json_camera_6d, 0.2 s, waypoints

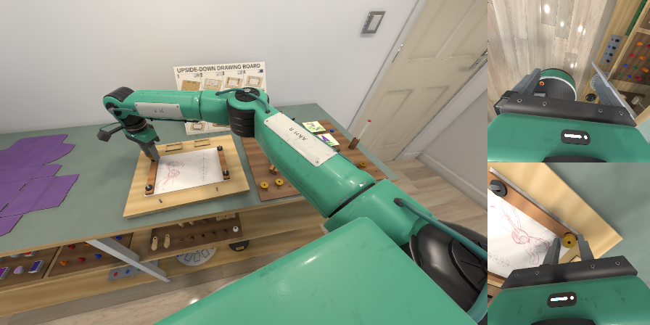R -351 -28 622, 0 70 71, -89 -33 32, 35. L -610 437 188, 1 69 72, -21 -70 68, 110. Base. Head -23 46. Camera 486, 0 -70 -72
{"right": {"position": [-0.351, -0.028, 0.622], "rotation": [-0.456, 0.635, -0.623, -0.890, -0.327, 0.318], "gripper": 0.035}, "left": {"position": [-0.610, 0.437, 0.188], "rotation": [-0.977, 0.159, -0.140, -0.212, -0.702, 0.680], "gripper": 0.110}, "base": [0.000, 0.000, 0.000], "head": [-0.404, 0.797]}

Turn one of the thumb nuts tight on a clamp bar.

{"right": {"position": [-0.351, -0.028, 0.622], "rotation": [0.041, 0.713, -0.700, -0.999, 0.024, -0.035], "gripper": 0.035}, "left": {"position": [-0.611, 0.437, 0.188], "rotation": [-0.977, 0.158, -0.141, -0.212, -0.702, 0.680], "gripper": 0.110}, "base": [0.000, 0.000, 0.000], "head": [-0.403, 0.797]}
